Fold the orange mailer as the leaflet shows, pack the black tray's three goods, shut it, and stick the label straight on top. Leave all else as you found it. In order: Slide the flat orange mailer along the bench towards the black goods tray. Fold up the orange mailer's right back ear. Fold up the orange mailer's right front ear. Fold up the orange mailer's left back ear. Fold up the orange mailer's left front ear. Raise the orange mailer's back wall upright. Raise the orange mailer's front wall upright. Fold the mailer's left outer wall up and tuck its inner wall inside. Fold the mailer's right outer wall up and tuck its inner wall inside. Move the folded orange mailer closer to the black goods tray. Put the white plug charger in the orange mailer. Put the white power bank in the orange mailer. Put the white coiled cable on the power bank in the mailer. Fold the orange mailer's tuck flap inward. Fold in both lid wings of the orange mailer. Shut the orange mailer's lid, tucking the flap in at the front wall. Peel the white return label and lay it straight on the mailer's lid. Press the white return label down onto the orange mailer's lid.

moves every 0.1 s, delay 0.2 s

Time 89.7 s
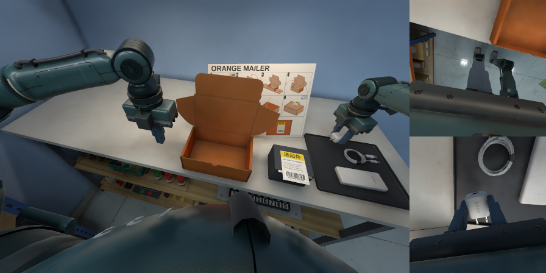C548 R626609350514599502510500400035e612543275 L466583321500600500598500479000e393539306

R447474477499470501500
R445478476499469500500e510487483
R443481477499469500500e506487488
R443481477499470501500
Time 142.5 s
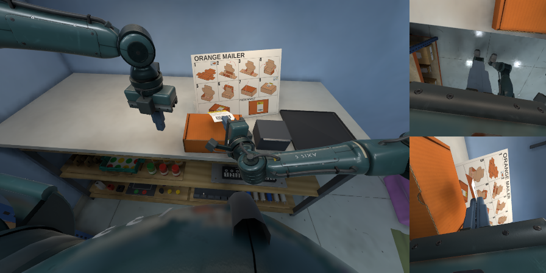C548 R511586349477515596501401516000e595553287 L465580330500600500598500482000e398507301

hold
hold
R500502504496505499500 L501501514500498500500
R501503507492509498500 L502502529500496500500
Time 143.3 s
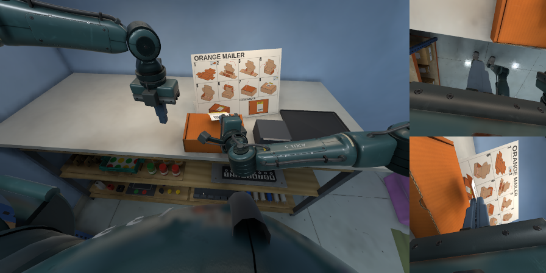C548 R510587352487526596501403526000e590552290 L466580341500600500599500487000e402508305

R501508505492506498500 L523511549501495500500e542512524
R500512503493502500500 L529512543e545514522
R500515498 L527511531
R500515495500500500500 L520507520
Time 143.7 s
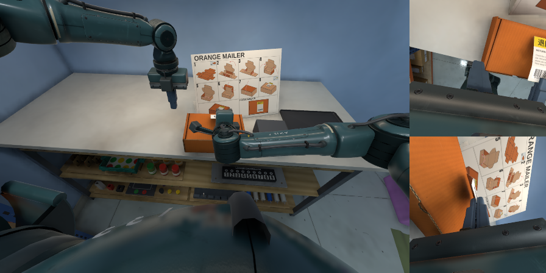C548 R511590355502538592501408538000e583552294 L471584362500600500600500497000e417511314

R499515492503500499500 L510503510
R499516492505500499500
R500515494505500500500
R500514495505500500500
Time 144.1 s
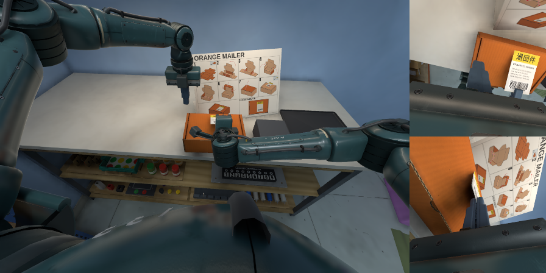C548 R510596353503540592501408540000e582555293 L479587372500600500600500497000e429516319

R500508497
hold
hold
hold
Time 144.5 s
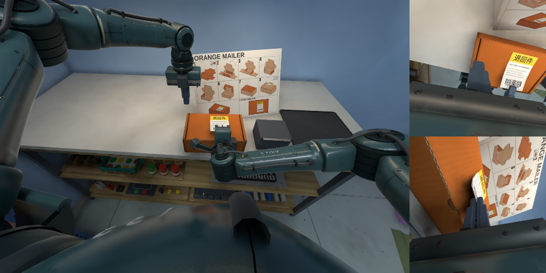C548 R510601351503534594501406534000e581560292 L480587372500600500600500497000e429516319

L524507499
L549514498
L563518497e553514507
L559520498e556517505
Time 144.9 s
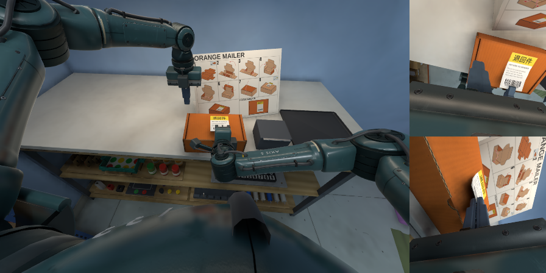C548 R510601351503534594501406534000e581560292 L480587372500600500600500498000e431516320

L549531498e548523501
L537541498
R500501500 L520534499
L507519500
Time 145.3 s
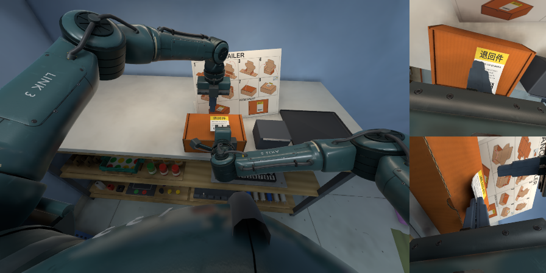C548 R510601351503534594501406534000e581560292 L504595371500600500600500497000e453524322

L500508501
R500500500500500500514 L499505501
L499505501
hold
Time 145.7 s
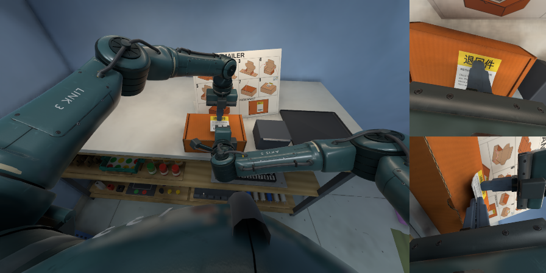C548 R510602351503534594501406534000e581560292 L512607371500600500600500498000e459531322

hold
hold
hold
R500500499499500500500
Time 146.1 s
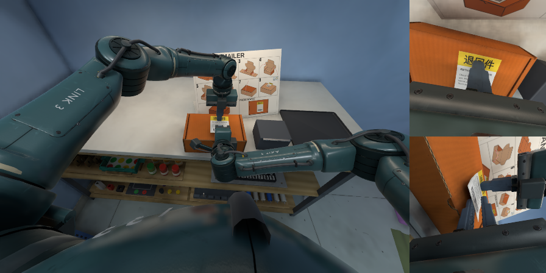C548 R510602351503534594501406534014e581560292 L512607371500600501600500498000e459531322

R499499492496498501500
R500498484492496502500e512491498
R502497483490491505500e523486494
R508497487489487507536 L499504500
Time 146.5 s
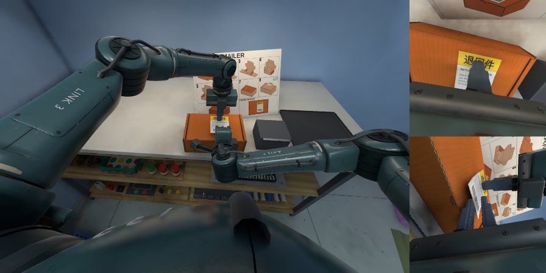C548 R510601349501538593501407538014e582560292 L512607371500600501600500498000e459531322

R523497494492483510500 L499499498
R538495499495481512500 L499493494
R547493503497482511500 L499491481
R548493506498485509500 L499495470e483479500
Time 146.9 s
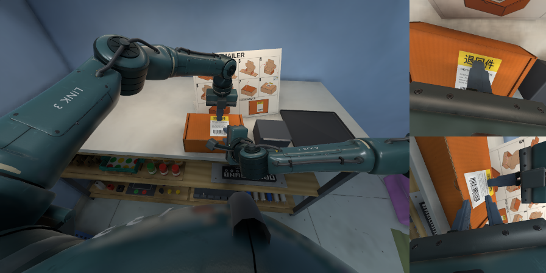C548 R517600344478548585502413550033e597553286 L512606370500600500600500498000e459531322

R548494510498489507500 L498504476e488488500
R548493513499492505500 L498510489e496499501
R548493515499495504500 L500511497
R547493514499497502500 L500508500
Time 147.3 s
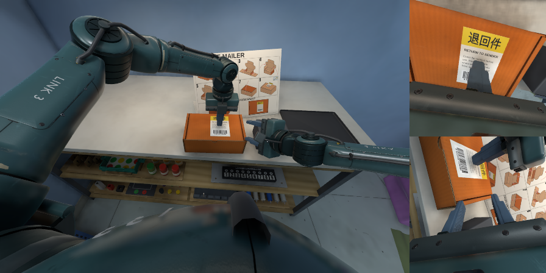C548 R535597347458547578502415552050e618545267 L512605362500600501600500497000e453525322

R537495511499498501500
R525496509 L500505500
R512499505 L500499498
R504500502499500500500 L500492494
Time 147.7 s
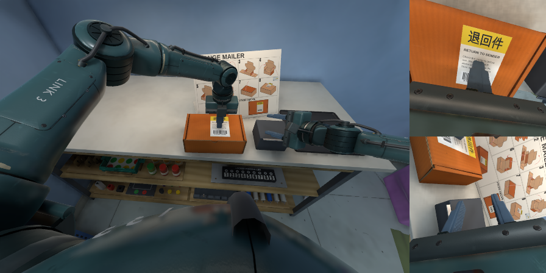C548 R555595353452546574502416554050e624538258 L512607361500600501600500498000e453526323

L499490481
L498494471
L499504476
L500510489
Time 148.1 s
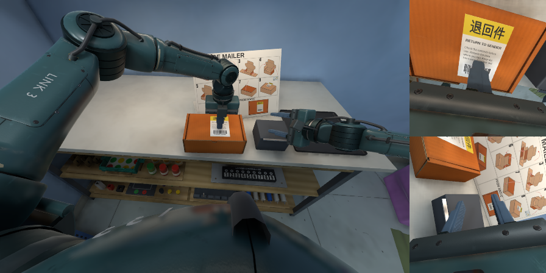C548 R557594353452547574502416555050e624535258 L511605356500600500600500497000e451523322

L500511497e503502500
L500508500
L500505500
hold
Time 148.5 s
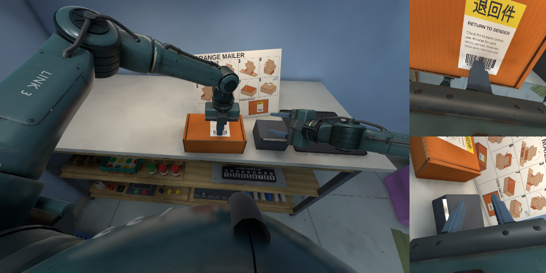C548 R557594353452547574502416555050e624535258 L511607351500600501600500498000e449522322

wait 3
R500501501
hold
hold
R500501501
hold
L500503500499500500540
L498491501499500500540
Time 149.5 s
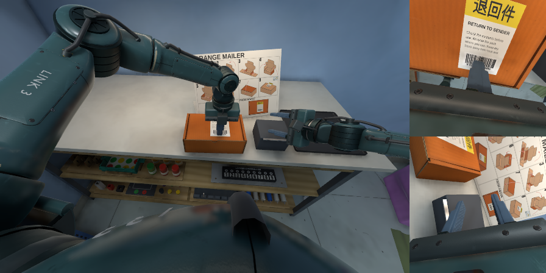C548 R557594354452547574502416554050e624535258 L511607351500600501600500498000e449521322

L494475501499500500540
L482460502500500500540
L468457501500500500540e467472492
L456464501500500500534
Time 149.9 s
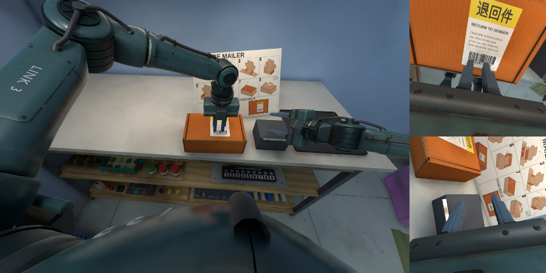C548 R557594353452547574502416555050e624535258 L509600351500600500600500498022e447519321

L448473501
L443479501
L445481500e453489483
L457485500
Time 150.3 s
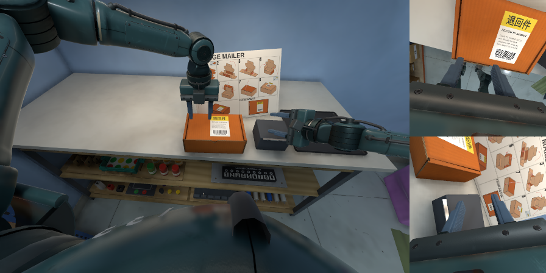C548 R557594353452547574502416555050e624535258 L490586352500600501600500498058e430510317

L472490500
L486496500
hold
hold
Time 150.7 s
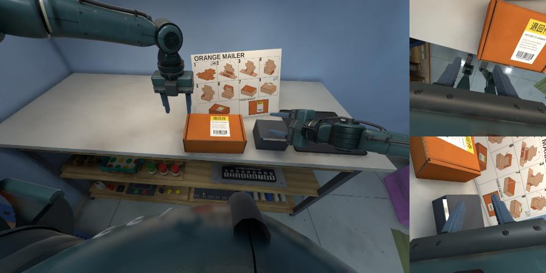C548 R557594353452547574502416555050e624536258 L474581352500600500600500498060e414507311

hold
hold
hold
hold
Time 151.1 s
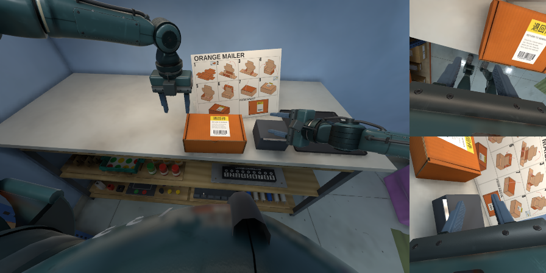C548 R557594353452547574502416555050e624536258 L474581351500600500600500498060e413507311

hold
hold
hold
hold
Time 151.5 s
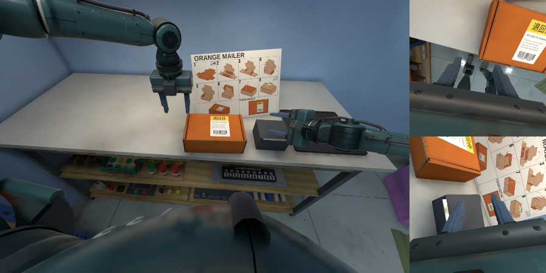C548 R557594353452547574502416555050e624536258 L474581351500600500600500498060e414507311

hold
hold
hold
hold
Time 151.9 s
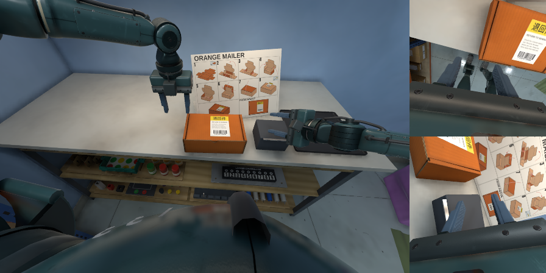C548 R557594353452547574502416555050e624536258 L474581352500600500600500498060e414507311

done
